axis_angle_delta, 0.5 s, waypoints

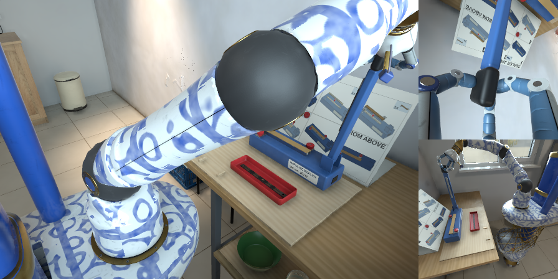R 648 -143 1165, 69 35 -64, -18 93 32, 21, tips 0 -27 133, 11 9 131, -11 9 131. Base. Camera -44 -425 1355, 50 68 -54, 80 -60 -1

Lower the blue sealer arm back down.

position: -0.1 11.9 -1.0; rotation: -1.00 0.02 0.00 21.8; gripper: 0.6; thumb: 0.0 0.5 -0.3; index: -0.4 -0.5 -0.3; middle: 0.4 -0.5 -0.3
base: 0.0 0.0 0.0
